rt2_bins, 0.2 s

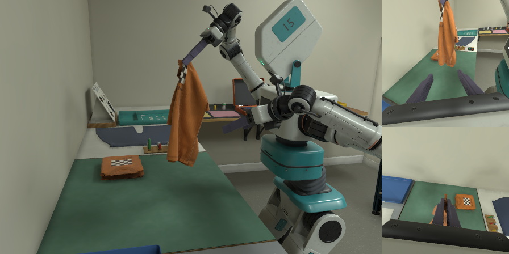R 480 -68 1352, 70 0 -71, 1 -100 1, 8. L 360 234 1160, 42 -78 -47, -88 -47 0, 79. Base. Camera 677 1196 1416, -17 -95 -25, -99 17 1

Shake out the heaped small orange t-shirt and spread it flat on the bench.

0 128 128 128 128 128 128 247 128 128 128 128 128 128 98 128 128 128
